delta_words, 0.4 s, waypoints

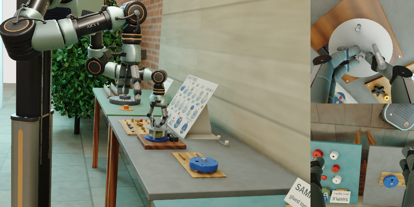R -65 170 1101, 3 100 0, -36 1 93, 126, tips 0 -75 146, 12 74 147, -12 74 147. L 39 418 1780, 2 100 -2, -93 2 36, 7, tips 0 13 145, 12 -12 147, -12 -12 147. Base. Camera 519, 1 18 98, 100 -7 0

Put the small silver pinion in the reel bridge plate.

R right 0 tipaway 0t500500500i500500500m500500500 L down 1 open 2t500502500i500498500m500498500 B500500500
